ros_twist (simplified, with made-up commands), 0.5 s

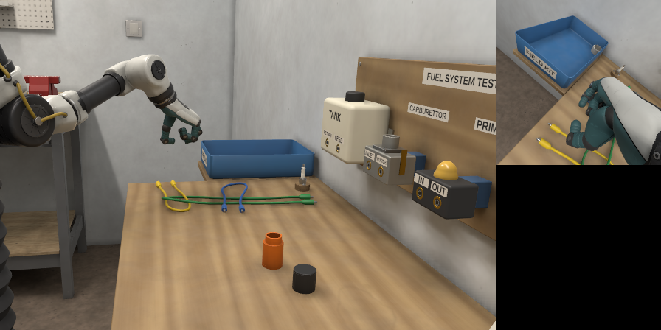R 527 -278 115, 10 20 -97, 81 -58 -4, 14, tips 17 26 106, 18 67 108, 6 43 74, -10 40 66, -21 39 60. Base. Camera -430 -954 368, 87 43 -25, 45 -89 3

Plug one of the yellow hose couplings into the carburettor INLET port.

twist: {linear: {x: -0.012, y: 0.001, z: -0.110}, angular: {x: 0.07, y: -0.07, z: -0.19}}
gripper: {position: 0.008}
thumb: {thumb_x: 0.002, thumb_y: 0.012, thumb_z: 0.002}
index: {index_x: 0.000, index_y: 0.001, index_z: 0.002}
middle: {middle_x: 0.000, middle_y: 0.000, middle_z: -0.002}
ring: {ring_x: 0.000, ring_y: 0.000, ring_z: 0.002}
little: {little_x: 0.001, little_y: 0.000, little_z: 0.003}
cmd_vel: {linear: {x: 0.000, y: 0.000}, angular: {z: 0.000}}
